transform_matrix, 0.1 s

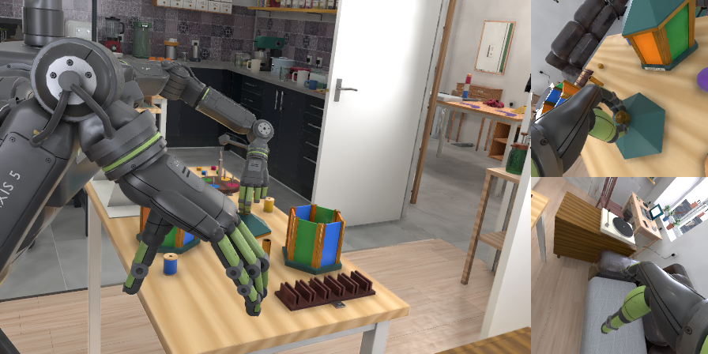R 331 -456 1103, 0 0 -100, 100 0 0, 96, tips 15 -12 123, 21 106 124, 4 106 125, -13 107 122, -28 104 102. L 407 423 865, 0 -1 -100, 10 100 -1, 21, tips 15 -29 124, 24 -64 125, 6 -64 125, -10 -40 63, -21 -39 57. Base. Camera 360 -902 1356, 7 96 -29, 99 -4 10
right matrix: -0.001 1.000 -0.003 0.331 1.000 0.001 -0.002 -0.456 -0.002 -0.003 -1.000 1.103; gripper: 0.096; thumb: 0.015 -0.012 0.123; index: 0.021 0.106 0.124; middle: 0.004 0.106 0.125; ring: -0.013 0.107 0.122; little: -0.028 0.104 0.102
left matrix: -0.995 0.096 0.003 0.407 0.096 0.995 -0.009 0.423 -0.004 -0.008 -1.000 0.865; gripper: 0.021; thumb: 0.015 -0.029 0.124; index: 0.024 -0.064 0.125; middle: 0.006 -0.064 0.125; ring: -0.010 -0.040 0.063; little: -0.021 -0.039 0.057
base: 0.000 0.000 0.000

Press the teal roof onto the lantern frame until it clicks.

right matrix: -0.001 1.000 -0.003 0.332 1.000 0.001 0.000 -0.457 0.000 -0.003 -1.000 1.103
left matrix: -0.995 0.096 0.003 0.408 0.096 0.995 -0.009 0.423 -0.003 -0.008 -1.000 0.874; gripper: 0.005; thumb: 0.016 -0.044 0.119; index: 0.022 -0.056 0.122; middle: 0.006 -0.057 0.122; ring: -0.010 -0.040 0.061; little: -0.020 -0.040 0.054
